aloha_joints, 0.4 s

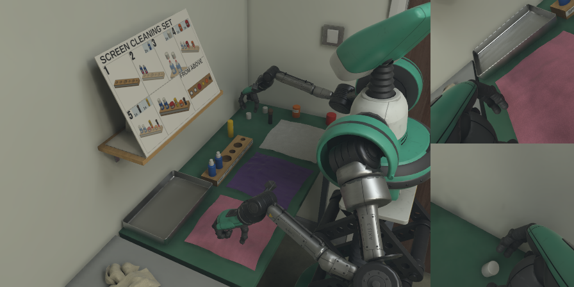R joints 41 35 -13 65 34 -62 5, 632 -426 58, 0 0 -100, 99 -15 0, 47, tips 15 16 124, 24 77 125, 7 77 125, -10 40 66, -21 39 60. L joints -41 44 30 143 39 -65 22, 327 329 86, -1 -1 -100, -100 0 1, 47, tips 15 -16 124, 24 -77 125, 7 -78 125, -10 -40 66, -22 -39 60. Torso joints 282. Base. Camera -90 1070 1029, 43 -70 -57, -87 -49 -5
[-0.711, 0.763, 0.519, 2.491, 0.686, -1.142, 0.380, 0.49, 0.015, -0.016, 0.124, 0.024, -0.077, 0.125, 0.007, -0.078, 0.125, -0.010, -0.040, 0.066, -0.022, -0.039, 0.060, 0.722, 0.619, -0.232, 1.143, 0.591, -1.089, 0.090, 0.48, 0.015, 0.016, 0.124, 0.024, 0.077, 0.125, 0.007, 0.077, 0.125, -0.010, 0.040, 0.066, -0.021, 0.039, 0.060, 0.282, 0.000, 0.000, 0.000]

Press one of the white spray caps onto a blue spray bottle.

[-0.711, 0.763, 0.519, 2.491, 0.685, -1.142, 0.381, 0.49, 0.015, -0.016, 0.124, 0.024, -0.078, 0.125, 0.007, -0.078, 0.125, -0.010, -0.040, 0.065, -0.022, -0.039, 0.059, 0.721, 0.613, -0.234, 1.124, 0.588, -1.071, 0.084, 0.49, 0.016, 0.016, 0.124, 0.024, 0.077, 0.125, 0.007, 0.077, 0.125, -0.010, 0.040, 0.066, -0.021, 0.039, 0.059, 0.282, 0.000, 0.000, 0.000]
